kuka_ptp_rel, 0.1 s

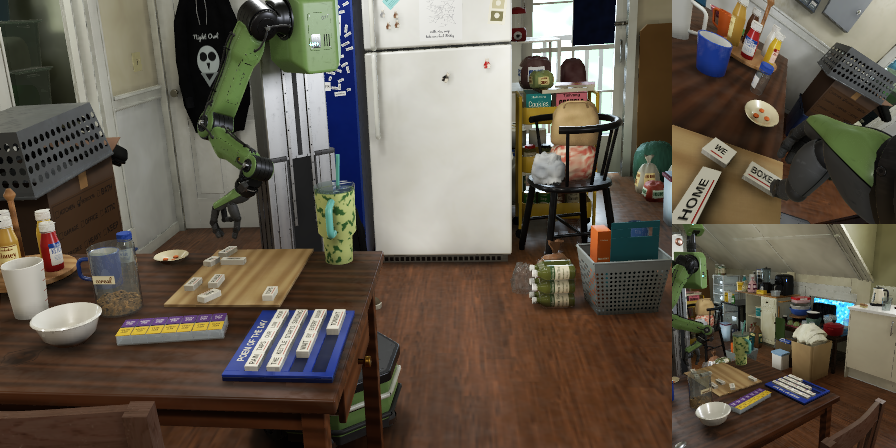R joints -22 23 100 -110 148, 170 -379 68, -1 -5 -100, -82 -58 4, 33, tips 15 23 125, 24 71 125, 6 71 126, -10 40 66. Torso joints 857. Base. Camera 2048 -1090 653, -83 48 -28, 51 86 -7

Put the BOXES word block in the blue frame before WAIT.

PTP_REL {A1 1.13, A2 -0.19, A3 -2.70, A4 1.79, A5 -0.45}
